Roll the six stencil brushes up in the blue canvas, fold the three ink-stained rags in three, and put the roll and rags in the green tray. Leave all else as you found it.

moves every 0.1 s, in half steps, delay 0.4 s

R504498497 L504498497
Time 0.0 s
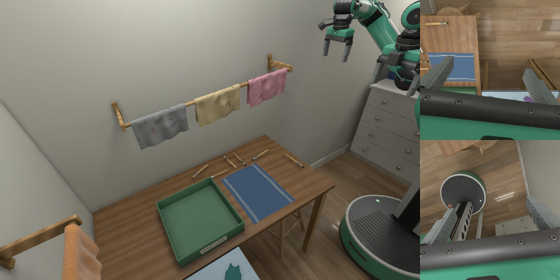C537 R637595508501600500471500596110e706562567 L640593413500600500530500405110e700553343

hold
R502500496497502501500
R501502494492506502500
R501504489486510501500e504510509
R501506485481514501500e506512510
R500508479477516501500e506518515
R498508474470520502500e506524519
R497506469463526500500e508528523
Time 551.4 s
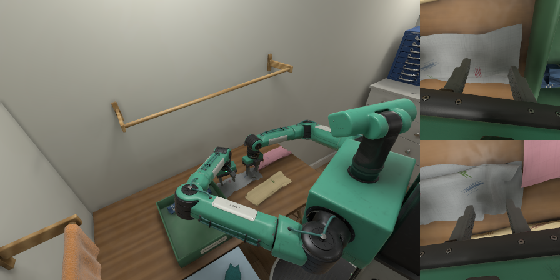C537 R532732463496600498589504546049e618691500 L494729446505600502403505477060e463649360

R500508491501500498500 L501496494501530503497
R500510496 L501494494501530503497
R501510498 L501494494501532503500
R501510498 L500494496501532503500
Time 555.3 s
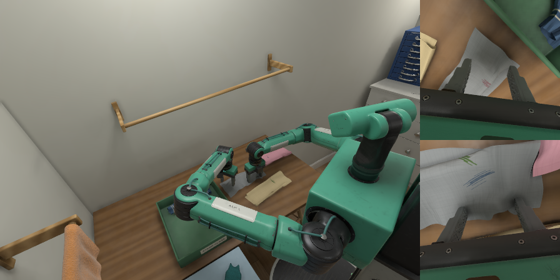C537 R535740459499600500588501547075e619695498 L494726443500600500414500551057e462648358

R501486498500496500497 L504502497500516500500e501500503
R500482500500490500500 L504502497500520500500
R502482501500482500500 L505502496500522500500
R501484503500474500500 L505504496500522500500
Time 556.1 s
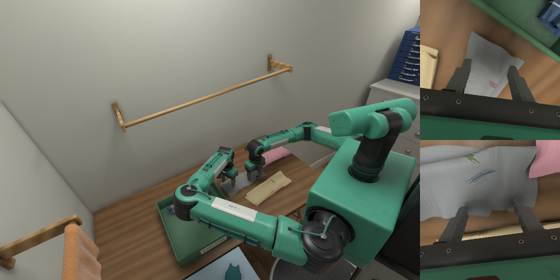C537 R535736459499600499581502558072e619692499 L495728442500600500427500568057e462649358

R501484503500468500500 L505504496500522500500
R502484505500470500500 L504502497500520500500e503498506
R502486505501472498497 L504502497500518500500
R501490503501478498500e496486503 L502500496500514500500
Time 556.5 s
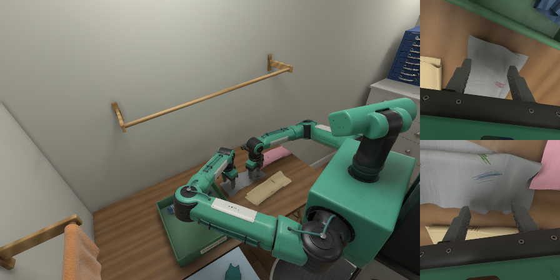C537 R535734460499600499566501575063e618690500 L496729442500600501438500579057e462650358

R500492500502486501500 L501500498500510500500
hold
hold
R501500498500500500500
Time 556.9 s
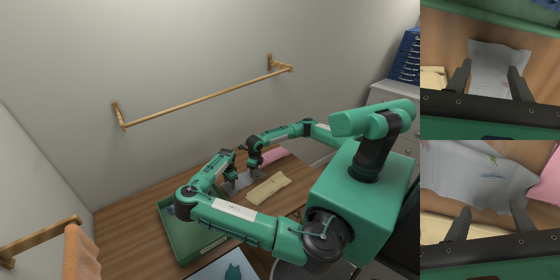C537 R535731461500600499548501588060e618688501 L496730442500600500451500587057e462650358

hold
R501498498
R503498499500496500500 L504498497
R503500499500490500500 L504500497502500501500
R504502500500482500500 L505502498
R504504500503476499500 L507504499
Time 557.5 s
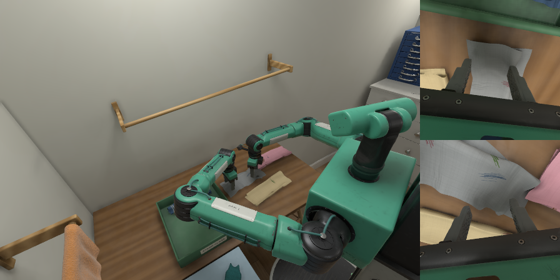C537 R535730461500600500544500590060e618686501 L496730442500600500453500588057e462650359

R506504501503470499500 L509504500502500501500
R506504501502468501500 L507504499
R506504501502468501500 L507504499
R506504501503468499500 L507504499502500501500
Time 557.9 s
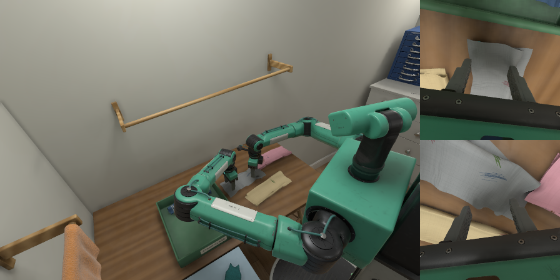C537 R535731462500600500537500593060e619686501 L497730441500600501453499588057e462650358

R506504501503468499500 L507504499
R507506499502468501500 L507504499
R507506499502468501500 L509504500502500501500
R506504501503468499500 L509504500502500501503
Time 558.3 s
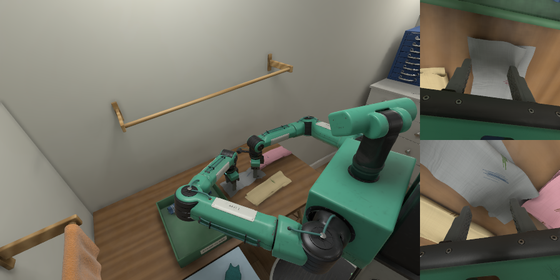C537 R536732462500600501511499599060e620685502 L499732442500600502453498588057e463651359

R506504501503468499500 L507504499
R506504501502470501500 L507504499502500501500
R506504501502470501500e503488504 L508504498
R504506500503472499500 L508504498501500503500
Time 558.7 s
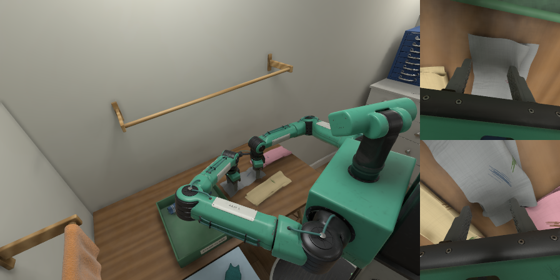C537 R538734463499600502489498599060e621685502 L500733442499600503453497588057e463651360

R503506499503478499500 L505506498
R503508499500484500500 L504508500
R503510499500492500500 L503512499
R503512499 L501512498
